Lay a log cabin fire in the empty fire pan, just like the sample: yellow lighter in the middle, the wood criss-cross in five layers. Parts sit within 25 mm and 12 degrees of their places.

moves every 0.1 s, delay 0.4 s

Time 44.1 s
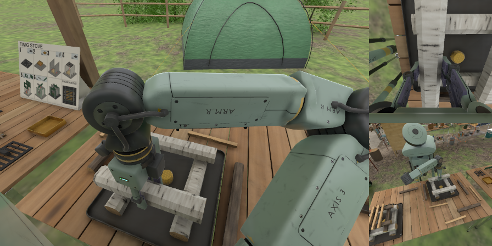C540 R479591296500600500532500595043e568543301

R500503500
hold
hold
R500500500500500500512
hold
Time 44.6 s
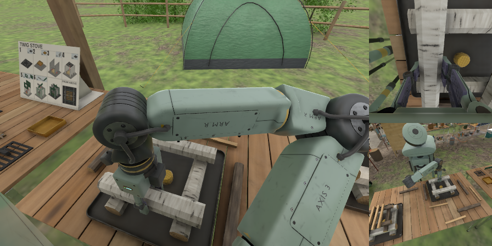C540 R479598295500600500532500595043e568548304

hold
hold
hold
hold
hold
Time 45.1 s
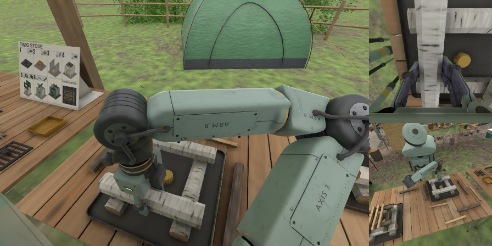C540 R479598295500600500532500595054e568548304

hold
R500493500
R500483500
R502469500
R506460503500500500496
R519463508
R535472514
R545484516e533512466
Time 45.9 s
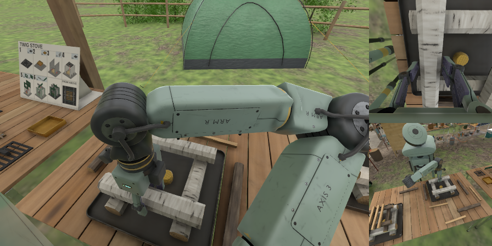C540 R479592295500600500532500595056e568545303

R549493515e537503448
R553498511e536500436
R552502508e529500434
R553505504e523500430
R553506500500499499500e516500430
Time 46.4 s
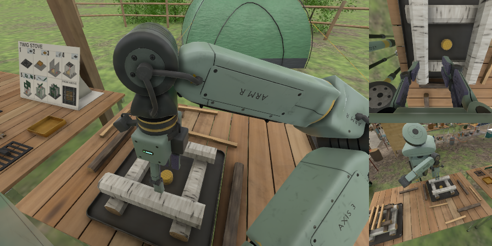C540 R495577301499600500532500595052e581548286

R551508495e509500430
R551510491e504502431
R550511485e500507434
R547511480e493505435
R545511476e485501431
